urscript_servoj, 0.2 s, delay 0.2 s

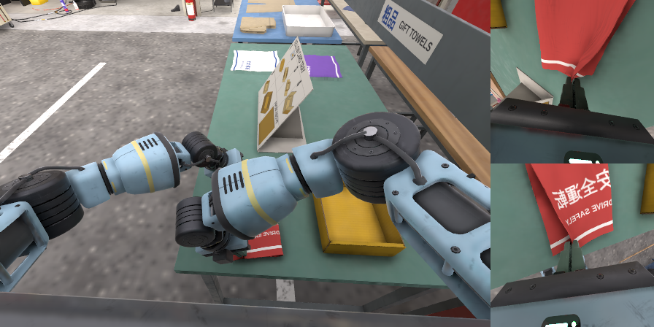R joints 102 -11 -120 89 85 -84 99, 347 25 832, 9 -38 -92, 5 -92 39, 2. L joints 79 23 -82 74 -110 47 57, 593 42 835, 31 -46 -84, -5 87 -49, 2. Torso joints 477. Base. Camera 143 4 1396, 66 3 -75, 5 -100 0
servoj([1.7830, -0.1947, -2.1002, 1.5498, 1.4811, -1.4620, 1.7207]) # right
rq_move(251) # right
servoj([1.3810, 0.3985, -1.4310, 1.2873, -1.9189, 0.8179, 0.9950]) # left
rq_move(251) # left
set_torso([0.477])
set_base([0.000, 0.000, 0.0000])

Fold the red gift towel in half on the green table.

servoj([1.7802, -0.1958, -2.1003, 1.5505, 1.4750, -1.4630, 1.7250]) # right
rq_move(255) # right
servoj([1.3778, 0.4022, -1.4283, 1.2889, -1.9128, 0.8148, 0.9874]) # left
rq_move(255) # left
set_base([0.000, 0.000, -0.0001])
